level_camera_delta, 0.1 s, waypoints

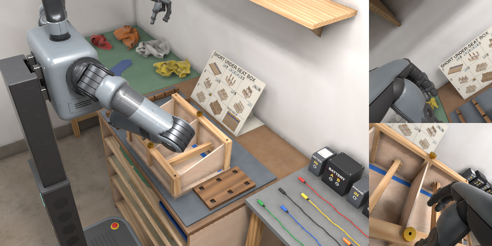R -122 998 1167, 0 100 -1, 95 0 31, 70, tips 17 3 123, 27 90 125, 6 90 124, -13 40 66. L -95 686 1648, 1 100 0, -83 0 -55, 54, tips 17 13 122, 24 -58 126, 6 -57 124, -12 -33 68. Base. Camera 1196, 0 62 78, 100 -1 0

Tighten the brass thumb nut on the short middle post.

R517482498501495501499t500500500i500500500m500500500r500500500 L501500499500500500499t500499501i500500500m500500500r500499500 B500500500
